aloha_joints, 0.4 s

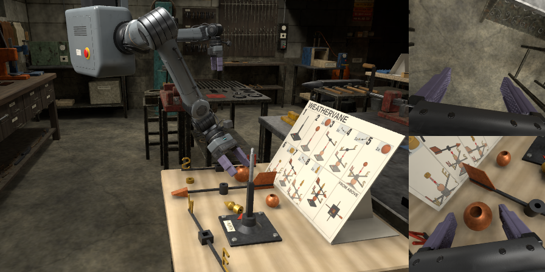R joints 67 116 -130 118 1 -57 -42, 136 -701 47, 15 -73 -66, -98 -20 0, 80. L joints 85 -19 11 14 -57 -102 -131, 662 -28 295, 3 -7 -100, -42 -91 5, 94. Torso joints 482. Base. Camera -629 -1384 480, 63 71 -30, 75 -66 1
[1.489, -0.329, 0.201, 0.237, -0.997, -1.773, -2.283, 1.00, 1.175, 2.023, -2.264, 2.053, 0.015, -0.989, -0.729, 0.85, 0.482, 0.000, 0.000, 0.000]

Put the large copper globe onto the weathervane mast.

[1.488, -0.329, 0.200, 0.237, -0.997, -1.771, -2.283, 1.00, 1.112, 1.936, -2.268, 1.986, 0.039, -0.974, -0.653, 0.85, 0.483, 0.000, 0.000, 0.000]
